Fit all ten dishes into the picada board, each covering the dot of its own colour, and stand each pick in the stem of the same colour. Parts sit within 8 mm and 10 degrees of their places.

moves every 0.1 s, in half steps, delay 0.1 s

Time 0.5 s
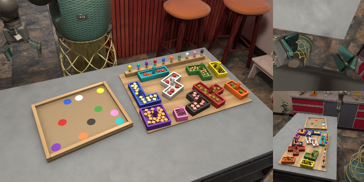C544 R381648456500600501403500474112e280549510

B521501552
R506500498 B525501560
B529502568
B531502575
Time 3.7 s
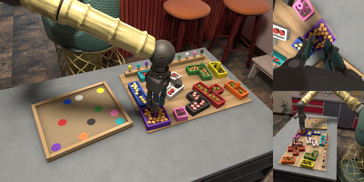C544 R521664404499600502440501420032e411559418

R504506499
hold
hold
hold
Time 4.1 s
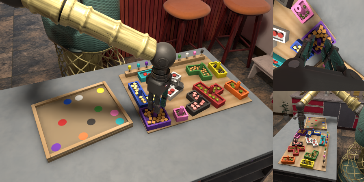C544 R522665404499600501440501420032e413559418

hold
R498508501
R494518500e495510493
R496528500498498501500e499514492
R497532499
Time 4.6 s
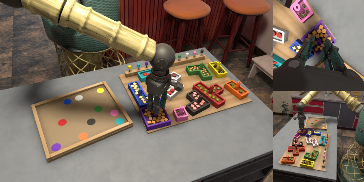C544 R521667404500600501440501420032e413560417

R500526500
R501514502
hold
hold
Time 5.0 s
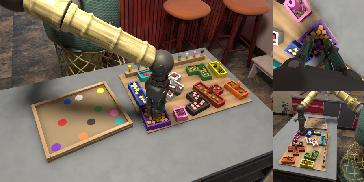C544 R521672403499600500440500420032e414562416

hold
hold
hold
R501498502
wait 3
R500498500500500500475
hold
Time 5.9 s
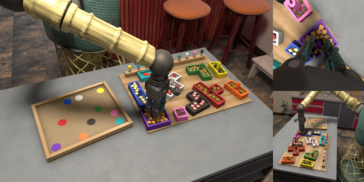C544 R521672404499600500440500420031e414562417

hold
R501500502
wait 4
R501488502
R498474501
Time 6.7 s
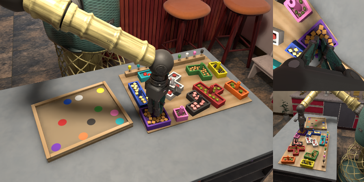C544 R521672404499600500440500420010e414562417

R488458496
R473450491e458488504
R448454484e435494500
R426464476500496500500
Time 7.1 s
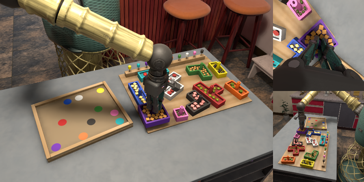C544 R518665403499600500440500420010e409559418

R401474468500494500500
R387480465500492500500e380518501
R377486463500492500500e373530501
R372492461501492502500e373538506
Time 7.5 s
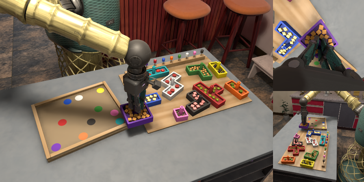C544 R499659396500600500444500417010e387561417

R372494461501492502500e373544512
R375496462499492503500e377554515
R373498462499492503500
R373500462501490502500
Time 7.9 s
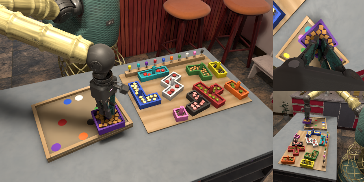C544 R472658388500600500449500414010e360571419

R374504460501492502500e384590523
R379506462501494502500e392614522
R395512469499496503500e410628519
R419514476499496503500e433626516
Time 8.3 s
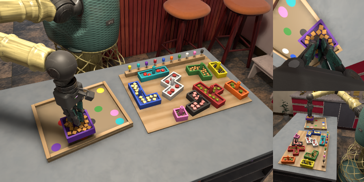C544 R445659379500600501454501411010e334591424

R447516485e462600509
R469514493501500502500e479564506
R489506500e489528504
R501500504e494514502
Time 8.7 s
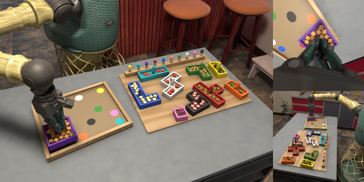C544 R432664375500600501456501410010e325612426

hold
hold
hold
hold
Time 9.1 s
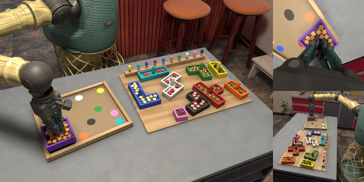C544 R431664375500600501456501410010e325612426

hold
R501498502
R500500500
hold
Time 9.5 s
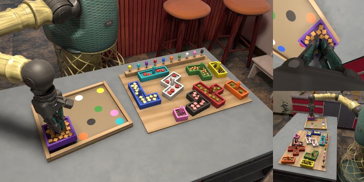C544 R432664376499600501456500410010e325612426

hold
hold
hold
hold
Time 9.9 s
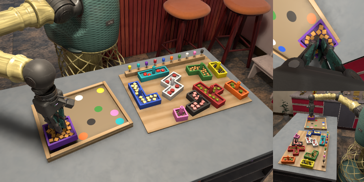C544 R433663376499600501456500410010e324613426

hold
R501498502
hold
hold
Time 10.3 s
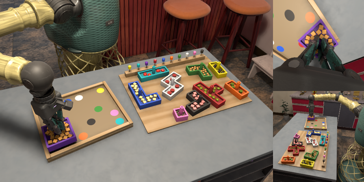C544 R432665375500600501456501410010e324614426

hold
hold
R504494505
R505492507
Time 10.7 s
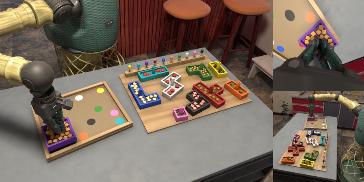C544 R432664375500600501456501410010e325613426

hold
hold
R501498502
hold
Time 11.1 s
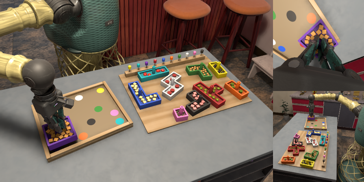C544 R432663376499600501456500410010e325612426

hold
R497504499
R497508497
R497508497
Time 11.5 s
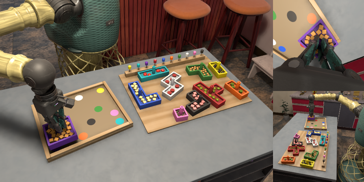C544 R433664376499600501456500410010e324613426

R499508498e499514498
R501506502e498510501
R501506504e498504501
R503502503e500502500
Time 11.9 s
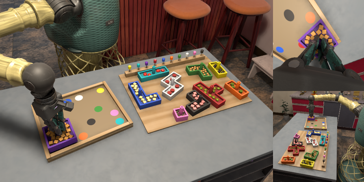C544 R432667375499600501456501410010e324615426

R504502505e498504501
R503504503
R501504502
R501504502
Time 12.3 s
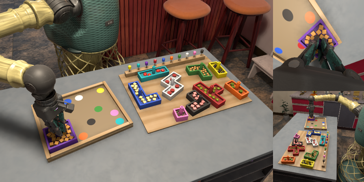C544 R432668375500600501456501410010e324615426

R501506502
R503506501
R500504500
hold
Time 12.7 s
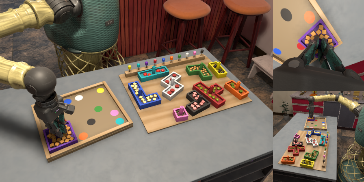C544 R432670375499600501456500410010e324615426

hold
R500500500
hold
R500502500500500500522
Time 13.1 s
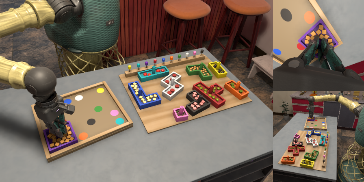C544 R432670375500600501456500410010e324616426

hold
hold
hold
hold
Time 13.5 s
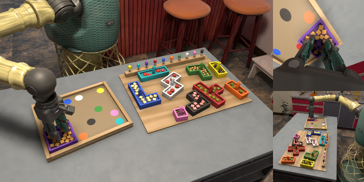C544 R432670375500600501456500410032e324616426

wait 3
R497500499
hold
R499500498
hold
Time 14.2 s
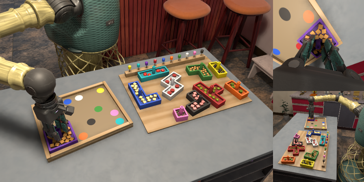C544 R432671375500600501456500410032e324617426

hold
hold
R501486502
R501470502
R506444504
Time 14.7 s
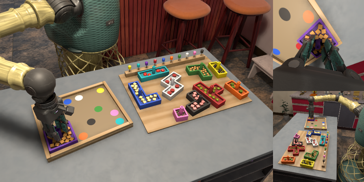C544 R432670374500600501456501410032e324616426

R514428509
R535438516
R557462525
R586482537
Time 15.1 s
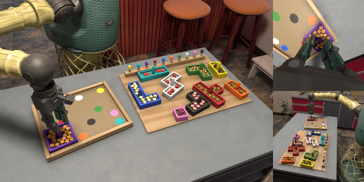C544 R435658376500600501456500410032e326610425

R609492547e572416471
R620496553
R626500555
R627500555
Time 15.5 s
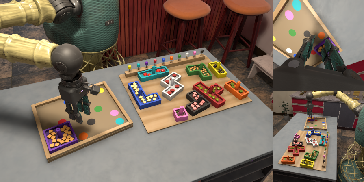C544 R455655384499600501455500410032e342591420

R624500552e608438478
R621500551e608452480
R621504549e615450486
R623502550e619454491
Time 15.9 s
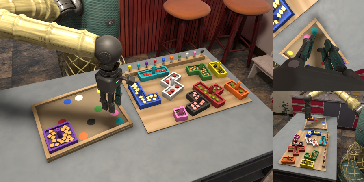C544 R482655396498600500455499410032e366575415

R626498555e621462495
R626496555e623468500
R627500553e624474504
R626502551e624480509
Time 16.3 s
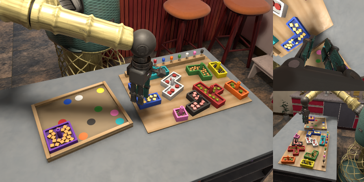C544 R508655407498600500455500411032e393566414

R624500552e622484514
R625498554e621490518
R625498554e621496523
R624500552499502498500e621502527
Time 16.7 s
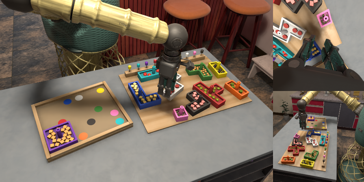C544 R534655418498600500455500411032e421562417

R624500552e618506532
R626498551e616510538
R624500552e613514541
R614500547e605516542
